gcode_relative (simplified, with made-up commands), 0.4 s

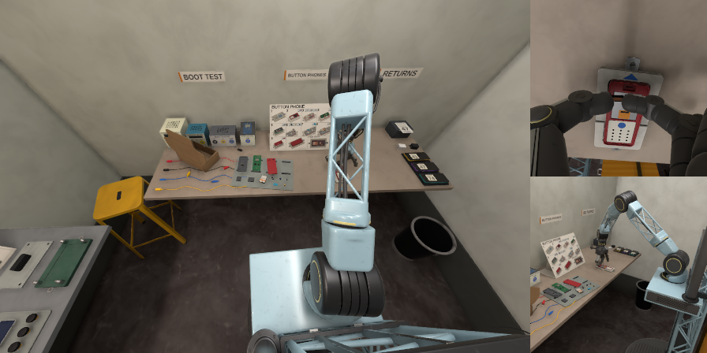R 702 -308 833, -1 -1 -100, 2 -100 1, 8, tips 0 -18 158, 30 114 166, 0 14 160, -30 111 167. Camera 15 196 1639, 61 -6 -79, -9 -100 0

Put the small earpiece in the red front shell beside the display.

G91 G1 X2.5 Y-12.1 Z-7.7 A0.2 B0.4 C-3.7 S0.0
